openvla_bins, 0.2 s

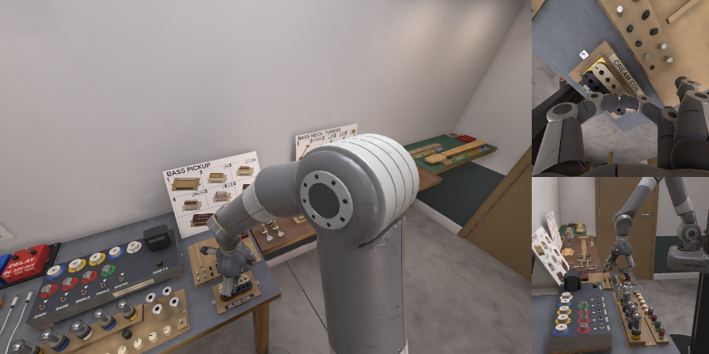R -101 351 712, 1 81 58, 26 -57 78, 0, tips 0 -14 158, 30 98 175, 0 9 160, -30 95 176. Base. Camera 745, 0 -81 -58

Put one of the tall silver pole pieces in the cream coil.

128 132 131 128 128 128 0 128 128 128 128 128 128 128 128 128 128 128 128 128 128 128
